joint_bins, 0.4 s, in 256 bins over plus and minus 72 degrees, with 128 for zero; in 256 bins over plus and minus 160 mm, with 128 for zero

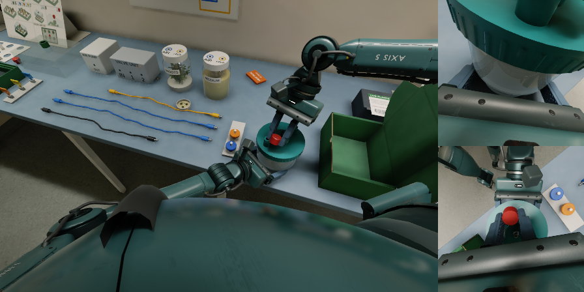R joints 91 70 -104 112 -72 74 -83, 363 -266 1010, -19 32 -93, 87 49 -1, 26. L joints 40 -6 -89 64 -140 7 4, 374 -287 874, 22 -90 -37, -97 -25 4, 97. Torso joints 496. Base. Head -18 54. Camera 98 -22 1415, 57 -18 -80, -31 -95 0

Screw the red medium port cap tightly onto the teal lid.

128 128 128 126 129 129 126 1 128 128 128 128 128 128 128 202 128 128 128 128 128 128
